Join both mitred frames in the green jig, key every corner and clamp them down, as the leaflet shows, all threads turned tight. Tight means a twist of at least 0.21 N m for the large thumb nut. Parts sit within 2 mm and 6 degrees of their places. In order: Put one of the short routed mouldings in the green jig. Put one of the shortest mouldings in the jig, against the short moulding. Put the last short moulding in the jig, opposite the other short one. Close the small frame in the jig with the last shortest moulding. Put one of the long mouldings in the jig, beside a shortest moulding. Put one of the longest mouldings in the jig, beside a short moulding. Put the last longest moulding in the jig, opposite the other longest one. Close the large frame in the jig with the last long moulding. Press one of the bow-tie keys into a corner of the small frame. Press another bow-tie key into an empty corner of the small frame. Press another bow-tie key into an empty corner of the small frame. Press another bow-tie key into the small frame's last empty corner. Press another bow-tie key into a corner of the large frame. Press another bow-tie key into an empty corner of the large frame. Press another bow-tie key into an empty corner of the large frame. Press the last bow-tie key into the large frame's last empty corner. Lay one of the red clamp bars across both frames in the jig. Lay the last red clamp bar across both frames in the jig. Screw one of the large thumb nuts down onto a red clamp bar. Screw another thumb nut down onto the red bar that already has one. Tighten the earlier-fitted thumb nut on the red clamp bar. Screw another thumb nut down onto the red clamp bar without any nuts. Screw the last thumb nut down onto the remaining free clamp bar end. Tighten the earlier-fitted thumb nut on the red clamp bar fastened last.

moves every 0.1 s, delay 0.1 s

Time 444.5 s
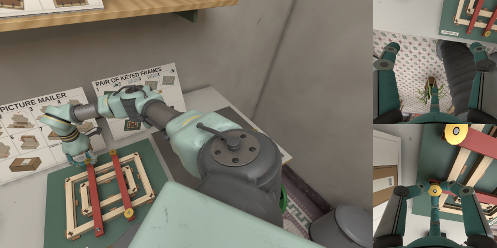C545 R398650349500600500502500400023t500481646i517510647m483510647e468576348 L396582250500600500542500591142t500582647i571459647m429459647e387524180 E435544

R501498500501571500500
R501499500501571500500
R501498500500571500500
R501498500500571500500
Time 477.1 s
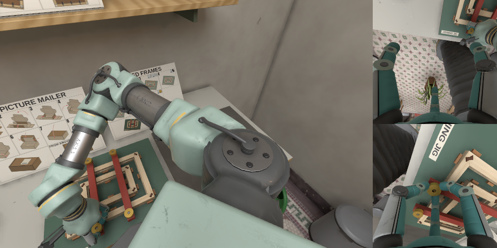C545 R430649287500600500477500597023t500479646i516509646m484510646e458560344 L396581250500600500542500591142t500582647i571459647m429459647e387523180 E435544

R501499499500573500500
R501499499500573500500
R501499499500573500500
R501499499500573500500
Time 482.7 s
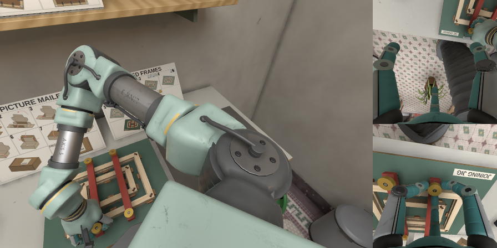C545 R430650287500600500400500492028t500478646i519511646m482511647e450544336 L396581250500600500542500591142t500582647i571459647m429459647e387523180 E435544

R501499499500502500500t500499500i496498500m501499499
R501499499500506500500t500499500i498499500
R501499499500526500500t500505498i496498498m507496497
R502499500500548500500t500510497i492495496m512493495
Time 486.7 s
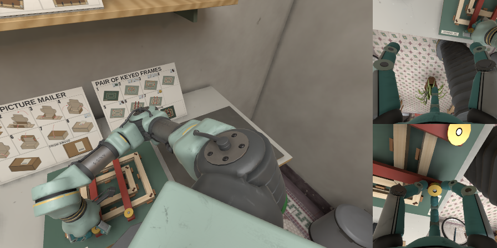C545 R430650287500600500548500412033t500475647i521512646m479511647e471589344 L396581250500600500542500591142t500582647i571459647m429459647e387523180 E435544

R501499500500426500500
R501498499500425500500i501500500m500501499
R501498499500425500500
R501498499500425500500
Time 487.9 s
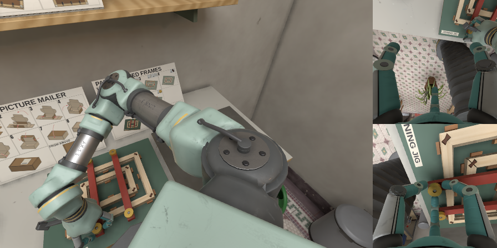C545 R430650287500600500501500600034t500475647i522512646m478513646e458561344 L396581250500600500542500591142t500582647i571459647m429459647e387523180 E435544

R501499499500425500500
R501499500500425500500
R501498500500425500500
R501498500500425500500
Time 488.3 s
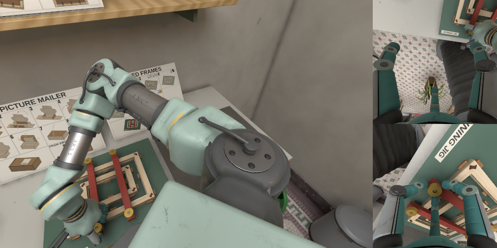C545 R431650287500600500423500564034t500475647i522512646m478513646e454552340 L396581250500600500542500591142t500582647i571459647m429459647e387523180 E435544

R501498500500425500500
R501499500500430500500
R501499499500450500500e489481486
hold
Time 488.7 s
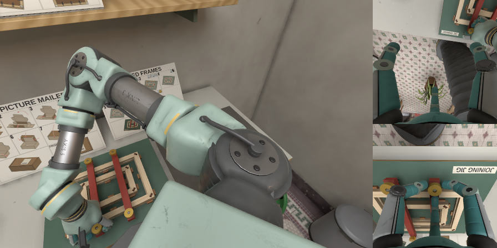C545 R430650287500600500401500489034t500475647i522512646m478513646e450544336 L396582250500600500542500591142t500582647i571459647m429459647e387523180 E435544

R501499499500491500500
R501499500
hold
hold
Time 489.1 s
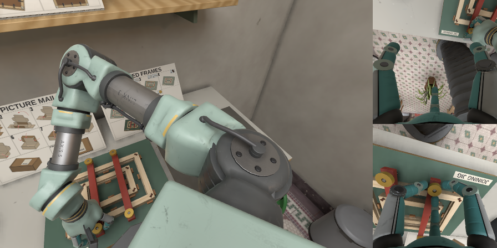C545 R430651287500600500402500481034t500475647i522512646m478513646e449543335 L396582250500600500542500591142t500582647i571459647m429459647e387524180 E435544

R501498500500501500500t500505500i496498500m504498500e501504501
R501498499500502500500e503506504
Rt500505500i496498500m504498500e503507504
R502499499500502500500t500501500i496498500m504497500
R501499500500502500500i499500500m504497500
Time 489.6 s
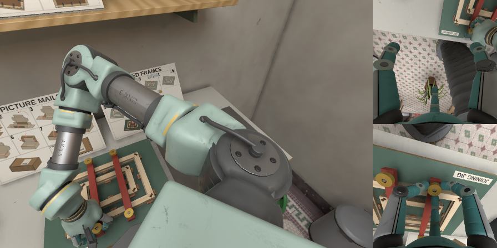C545 R430650287500600500402500482027t500478647i519511647m482511646e450544336 L396582250500600500542500591142t500582647i571459647m429459647e387523180 E435544

R501499500500506500500t500503499i498499499m502499499
R501500500500526500500t500508497i493496497m506496497
R502500499500549500500t500511496i489494495m508495495
R502499500500566500500t500509496
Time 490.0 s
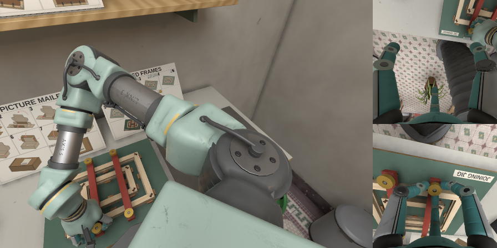C545 R430650287500600500400500499025t500479647i518510647m484511646e451547338 L396582250500600500542500591142t500582647i571459647m429459647e387523181 E435544

R501499500500572500500m508494496
R501499500500574500500t500508496i489495495m509493495
R501499500500575500500t500509496i488494494m510492495
R501499499500575500500t500511496i487494494m511491494
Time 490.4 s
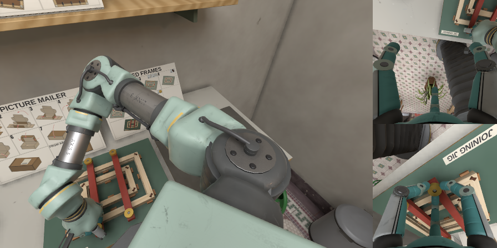C545 R430650287500600500432500573024t500480646i518509646m484511646e456555342 L396582250500600500542500591142t500582647i571459647m429459647e387523180 E435544

R501499499500575500500t500511495i486493493m512491493
R501499499500574500500
R501499499501574500500
R501499499501574500500
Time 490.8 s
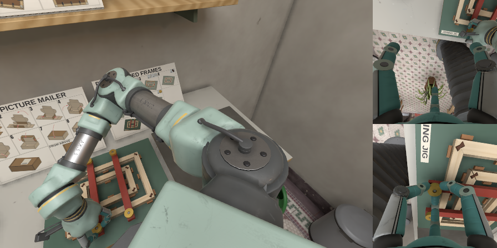C545 R430650287500600499513501599023t500481646i517510646m483510646e460565345 L396582250500600500542500591142t500582647i571459647m429459647e387523180 E435544

R501499499500575500500
R501498499500575500500
R501498499500575500500
R501499499500574500500
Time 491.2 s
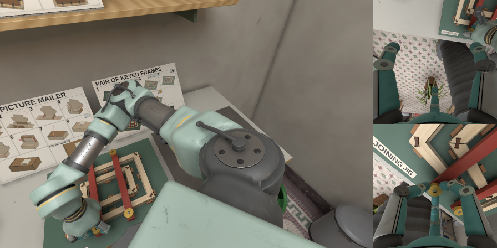C545 R430650287500600500585500553023t500481646i517509646m483511646e464574346 L396582250500600500542500591142t500582647i571459647m429459647e387523180 E435544

R501499499500574500500
R501499499501574500500
R501498499501575500500
R501499499501575500500i486494493
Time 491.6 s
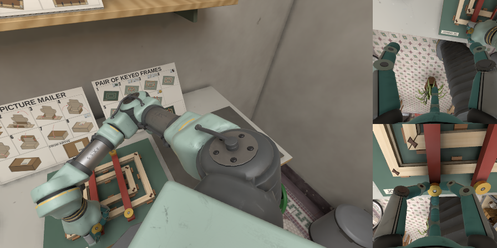C545 R430650287500600500595500469023t500481646i517509646m483511646e468583345 L396582250500600500542500591142t500582647i571459647m429459647e387523180 E435544

R501499499500575500500
R501499499500574500500
R501499499500574500500
R500499499500574500500
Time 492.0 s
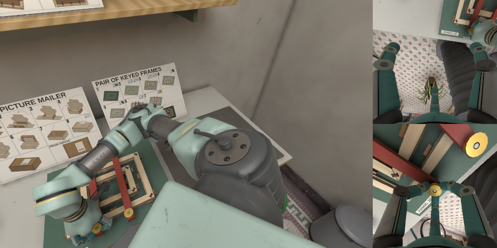C545 R431650287500600500537500407023t500481646i517510646m483510646e473592343 L396582250500600500542500591142t500582647i571459647m429459647e387523180 E435544

R501498499500571500500
R501498499501551500500
hold
Rt500509497i488496495m510492495
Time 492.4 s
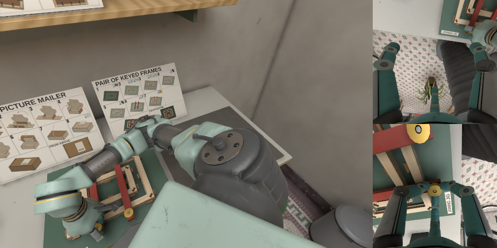C545 R430650287500600500465500407023t500481646i517510646m483510646e475599341 L396582250500600500542500591142t500582647i571459647m429459647e387523180 E435544

Rt500507498i490497496m508493496
hold
hold
R500499500500499500500t500504498i495498498m505496498
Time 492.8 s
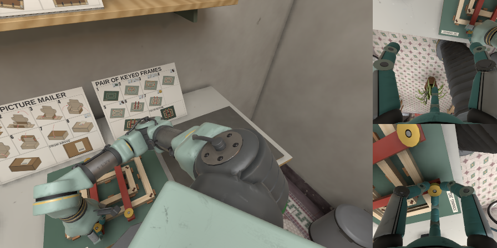C545 R431650287500600500461500408024t500480647i517510646m483510646e475599341 L396582250500600500542500591142t500582647i571459647m429459647e387523180 E435544

R500499500500494500500t500500499i500499500m501500500e498494503
R500499500500474500500t500498500i501501500m499501500
R501499500500452500500t500498500i502501500m498502500
R501499500500435500500t500497500i503502500m497502500
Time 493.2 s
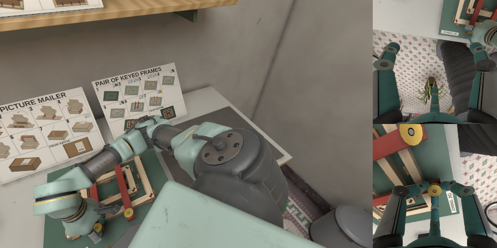C545 R430650287500600500477500403027t500478647i519511647m482511647e473595342 L396582250500600500542500591142t500582647i571459647m429459647e387524180 E435544

R501499499499429500500t500497500m497502500
R501498499499427500500
R501498499500427500500
R501498500500427500500i501500500
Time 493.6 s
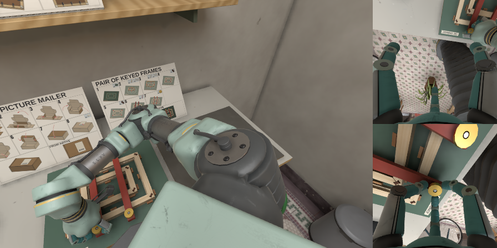C545 R430650287500600500556500417034t500475647i521513647m479513647e470586345 L396582250500600500542500591142t500582647i571459647m429459647e387524180 E435544

R501499500500427500500
R501499500500427500500
R501499499500427500500
R501498499500427500500
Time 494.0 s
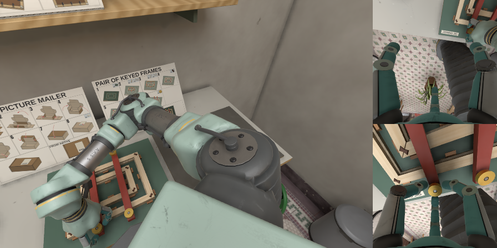C545 R430650287500600500599500488034t500475647i522513647m478513647e466577346 L396582250500600500542500591142t500582647i571459647m429459647e387524180 E435544

R501498499500427500500
R501498499500427500500
R501499500500427500500
R501499500500427500500
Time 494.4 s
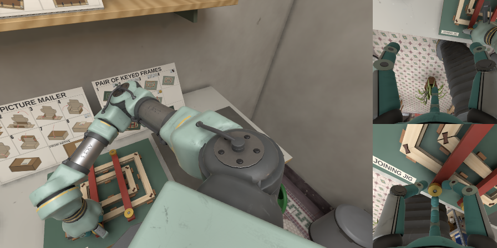C545 R430650287500600500574500568034t500475647i522513647m478513647e461568345 L396582250500600500542500591142t500582647i571459647m429459647e387524180 E435544

R501499500500427500500
R501498499500427500500
R501498499500427500500
R501498499500427500500
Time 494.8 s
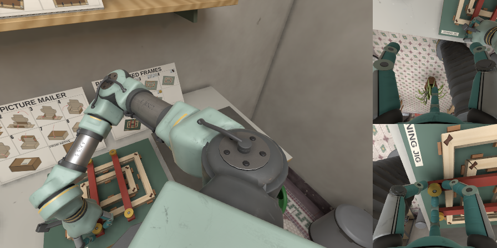C545 R430650287500600500497500600034t500475647i522513647m478513647e457559343 L396582250500600500542500591142t500582647i571459647m429459647e387524180 E435544

R501499500500427500500
R501499500500426499500
R501499500500426500500
R501498499500427500500
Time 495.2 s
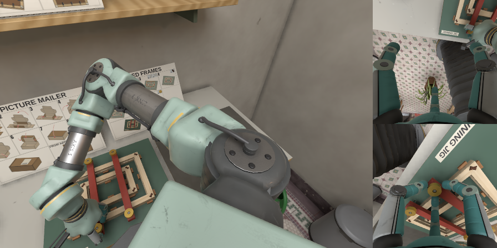C545 R430650287500600500422500562034t500475647i522513647m478513647e453550339 L396582250500600500542500591142t500582647i571459647m429459647e387523180 E435544

R501498500500431500500
R501498499500451500500
R501499500500474500500
hold
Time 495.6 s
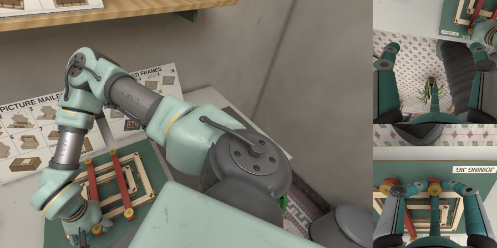C545 R430650287500600500400500495034t500475647i522513647m478513647e450544336 L396582250500600500542500591142t500582647i571459647m429459647e387524180 E435544

hold
hold
Rt500505500i496498500m503498500
R502499499500501500500t500506500i496497500m504497500e501506501
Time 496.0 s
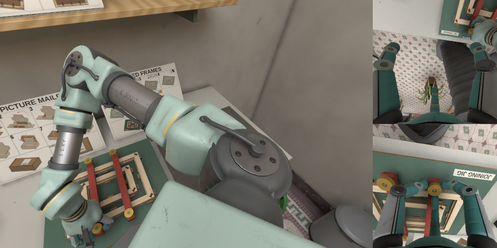C545 R430650287500600500400500491033t500476647i521512647m479513647e450544336 L396582250500600500542500591142t500582647i571459647m429459647e387524180 E435544

R502499499500502500500t500506500i495497500m504497500e502505503
R501499499500502500500t500501500i495497500m504497500e502505503
R501499499500502500500t500502499i498499499m502499499
R501499499500506500500t500514493i485491491m516491491
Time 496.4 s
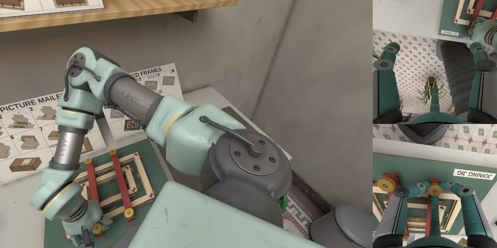C545 R430650287500600500400500493026t500479647i518510647m482511647e450545337 L396582250500600500542500591142t500582647i571459647m429459647e387524180 E435544

R501499499500526500500t500526486i472484480m528484480
R501499499500550500500t500532480i464480470m536479470
R501498499500567500500m534479472
R501498499500574500500i467479472m533478472
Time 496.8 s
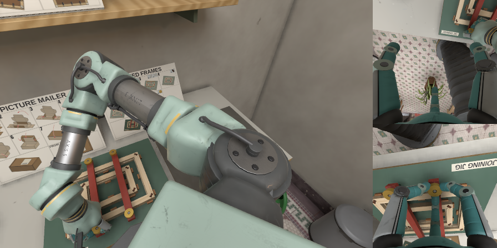C545 R431651287500600500407500538021t500482646i515510645m485511645e453550339 L396582250500600500542500591142t500582647i571459647m429459647e387524180 E435544

R501498499500575500500t500527484i470480477m529479477
R501498499500576500500t500530481i467479472m532477473
R501498499501576500500
R501498499501576500500
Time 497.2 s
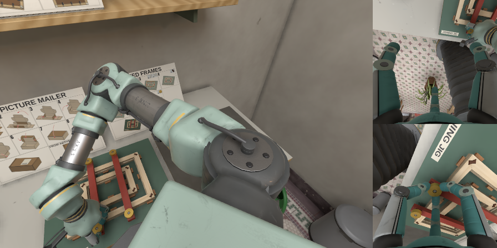C545 R430651287500600500471501596021t500482646i515510645m485511645e457559343 L396582250500600500542500591142t500582647i571459647m429459647e387523180 E435544

R501498499501576500500
R501498499500576500500
R501497499500576501500
R501497499500576500500
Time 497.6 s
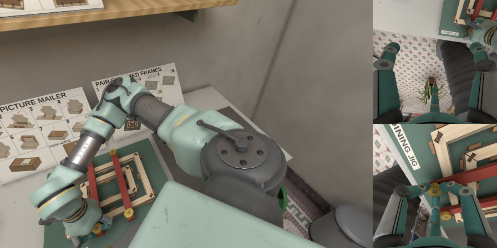C545 R431651287500600500556500583021t500482646i515510645m485511645e462569345 L396582250500600500542500591142t500582647i571459647m429459647e387524180 E435544

R501498499501576500500i467478473m531476473
R501498499500576500500
R501498499501576500500
R501497499500576500500
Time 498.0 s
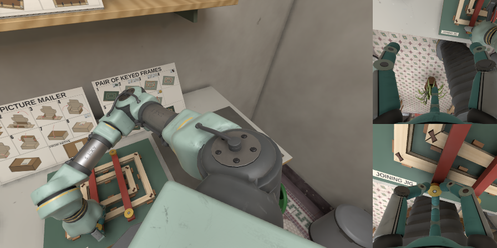C545 R431651287500600500600500508021t500481646i515510645m484511645e466578346 L396582250500600500542500591142t500582647i571459647m429459647e387524180 E435544

R501497499500576500500
R501497499500576500500
R501498499500576500500
R501498499500576500500
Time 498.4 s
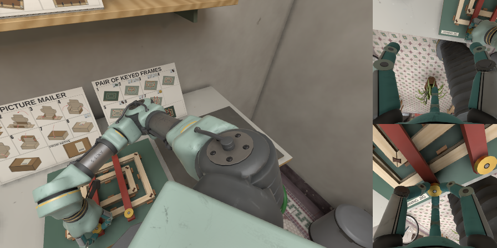C545 R431651287500600500568500427021t500482646i515510645m484511645e471588345 L396582250500600500542500591142t500582647i571459647m429459647e387524180 E435544

R501497499500576500500
R501497499500572500500
R501497499500551500500i468477473m531475473
R501497499500527500500
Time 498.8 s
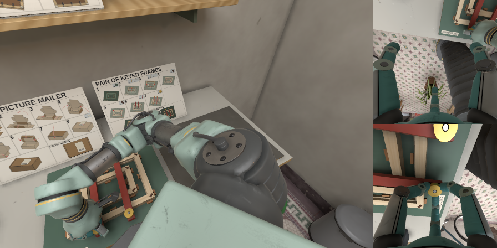C545 R431651287500600500493500400021t500481646i515510645m484511645e475596342 L396582250500600500542500591142t500582647i571459647m429459647e387524180 E435544

Rt500525486i474480480m526478480
Rt500522489i477483484m522480484
Rt500525486i474481480m525478480
Rt500529482i471479476m528477476
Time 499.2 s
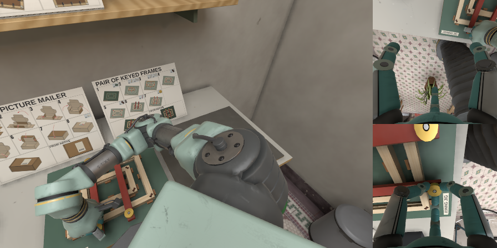C545 R431651287500600500485500401022t500481646i516510646m484510646e475597342 L396582250500600500542500591142t500582647i571459647m429459647e387524180 E435544

Rt500532480i468478473m531476473
hold
R501496500t500531480
Rt500531481
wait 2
R501496500500518500500e497494502
R501496500500535500500e495490504
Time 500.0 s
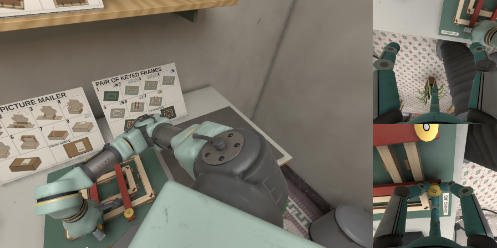C545 R431651287500600500482500402021t500481646i515509646m484510646e475597342 L396582250500600500542500591142t500582647i571459647m429459647e387524180 E435544

R501496500500548500500e494487505
R501496500500549500500e496493502
R501496500500536500500e499497501
hold
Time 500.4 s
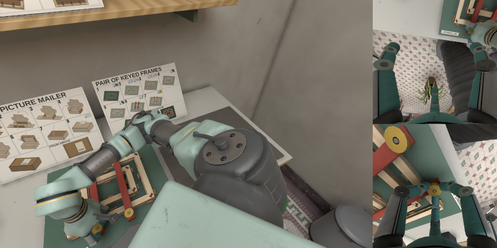C545 R431651287500600500435500424021t500481646i516509646m485511645e474594343 L396582250500600500542500591142t500582647i571459647m429459647e387523180 E435544

R502496500i468479473m529474473
hold
hold
R502496500500517500500
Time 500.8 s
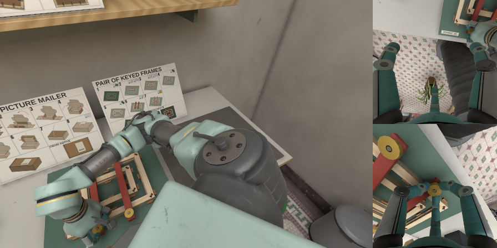C545 R431651287500600500431500428021t500481646i517508646m485511645e474594343 L396582250500600500542500591142t500582647i571459647m429459647e387524180 E435544

R501496500500531500500t500531480m528473473
R501496500500530500500
R502496500500518500500i467481474m527472474
hold
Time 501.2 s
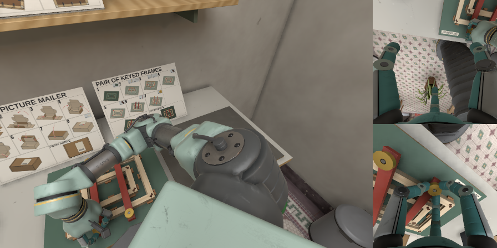C545 R430651287500600500413500450022t500481646i518507646m486511645e475597341 L396582250500600500542500591142t500582647i571459647m429459647e387524180 E435544

hold
Ri465483473m526471474
hold
Rt500517492i480491489m516485489
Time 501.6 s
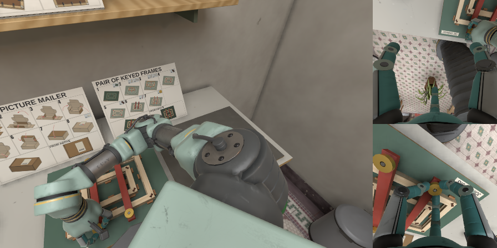C545 R431651288500600500413500451021t500482646i519508646m483501644e475597341 L396582250500600500542500591142t500582647i571459647m429459647e387524180 E435544

R501497498500499500500t500499501i499499500m504507501
R501497498500486500500t500497500i501499500m501509501
R501497497500464500500t500496500i501500500m500508501
R502498498500445500500t500496500i502500499m499507500
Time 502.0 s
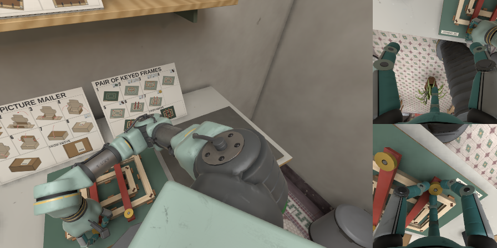C545 R430650287500600500421500439027t500478646i521509647m481508646e474596342 L396582250500600500542500591142t500582647i571459647m429459647e387524180 E435544

R501499499500435500500t500497500m499504499
R501499500500432500500m500504499
R501499500500431500500t500499500i501501500
R501499500500430500500t500499500i500502500m498501501
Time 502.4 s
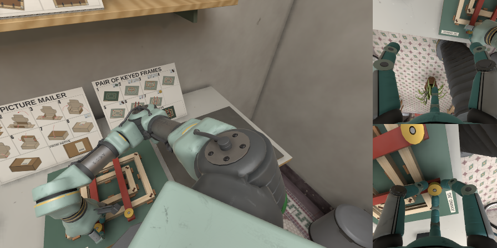C545 R430650287500600500487500401032t500476646i523509646m481513645e470587345 L396582250500600500542500591142t500582647i571459647m429459647e387524180 E435544

R501499500500430500500i500503500
R501498499500431500500m497499501
R501498499500431500500i500502500
R501498499500431500500
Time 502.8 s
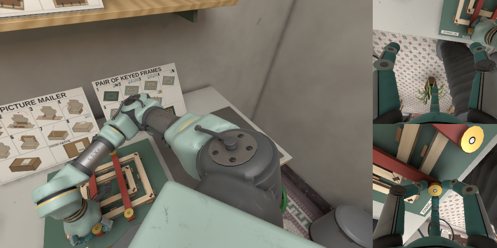C545 R430650287500600500564500423034t500475646i522512646m479513646e467579346 L396582250500600500542500591142t500582647i571459647m429459647e387524180 E435544

R501499500500430500500
R501499500500430500500
R501499500500430500500
R501498499500431500500
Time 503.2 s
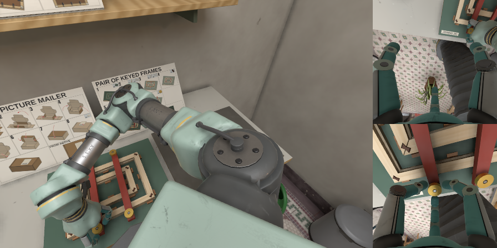C545 R430650287500600500600500494034t500475646i522512646m478512646e463571346 L396582250500600500542500591142t500582647i571459647m429459647e387524180 E435544

R501498499500431500500e486472495
R501498499500443500500
R501498499500464500500
hold
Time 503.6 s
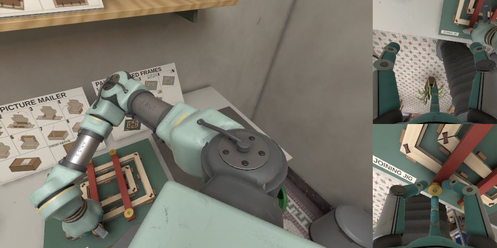C545 R430650287500600500581500559034t500475646i522512646m478512646e459563344 L396582250500600500542500591142t500582647i571459647m429459647e387524180 E435544

R501499500
hold
R501499500
hold
hold
